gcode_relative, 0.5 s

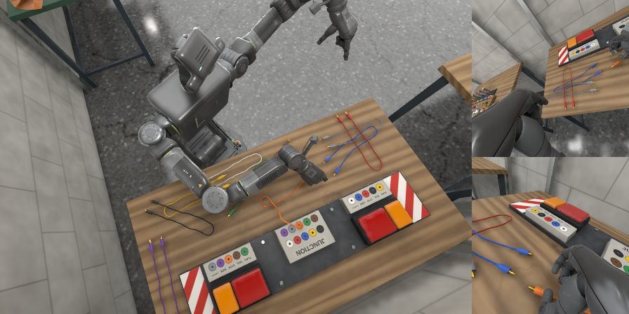R 595 131 875, 2 39 -92, 100 -6 0, 15, tips 17 26 106, 17 68 108, 6 43 74, -10 40 66, -22 39 60. L 356 452 1137, 0 0 -100, -100 0 0, 72, tips 15 12 123, 15 -106 124, 6 -44 75, -10 -40 66, -21 -39 59. Base. Camera 517 -243 1781, -23 21 -95, 75 66 -4

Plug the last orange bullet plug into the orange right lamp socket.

T1 G91 G1 X-1.3 Y2.8 Z-24.2 A0.1 B-0.2 C-0.1 S15.1
